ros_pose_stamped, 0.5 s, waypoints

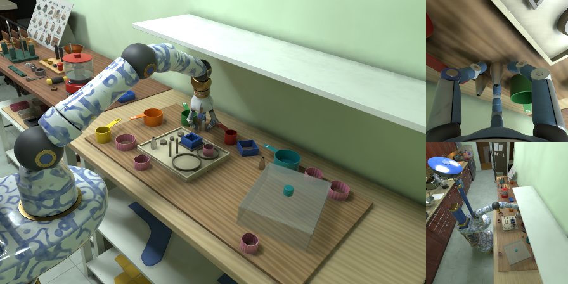R 702 43 898, 21 9 -97, -17 98 6, 44, tips 0 -30 146, 26 15 147, -26 15 147. Base. Camera -218 -804 1585, 65 55 -52, 68 -73 6
pose: {position: {x: 0.7018, y: 0.0432, z: 0.8975}, orientation: {x: -0.084, y: 0.990, z: 0.039, w: 0.107}}
gripper: {position: 0.0439}
thumb: {thumb_x: 0.0000, thumb_y: -0.0299, thumb_z: 0.1464}
index: {index_x: 0.0261, index_y: 0.0149, index_z: 0.1467}
middle: {middle_x: -0.0261, middle_y: 0.0147, middle_z: 0.1468}
base: {forward: 0.0000, left: 0.0000, turn_left: 0.000}

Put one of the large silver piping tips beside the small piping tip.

pose: {position: {x: 0.7027, y: 0.0427, z: 0.8914}, orientation: {x: -0.084, y: 0.991, z: 0.037, w: 0.097}}
gripper: {position: 0.0428}
thumb: {thumb_x: 0.0000, thumb_y: -0.0290, thumb_z: 0.1464}
index: {index_x: 0.0246, index_y: 0.0143, index_z: 0.1466}
middle: {middle_x: -0.0247, middle_y: 0.0142, middle_z: 0.1468}
base: {forward: 0.0001, left: 0.0000, turn_left: 0.000}
